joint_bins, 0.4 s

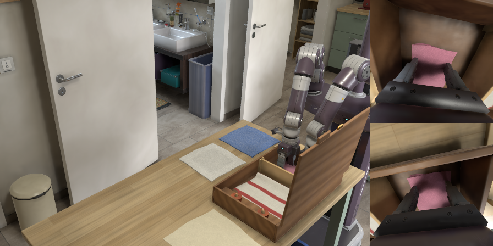R joints -21 43 24 82 0 30 -68, 471 -35 23, 1 0 -100, -100 2 -1, 68. L joints -16 50 7 96 0 26 -76, 475 74 23, 1 0 -100, 100 -3 1, 68. Torso joints 771. Base. Camera 1715 617 953, -61 -63 -47, -72 70 0

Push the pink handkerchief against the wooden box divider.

128 128 128 128 128 128 128 173 128 128 128 128 127 128 129 172 128 128 128 128
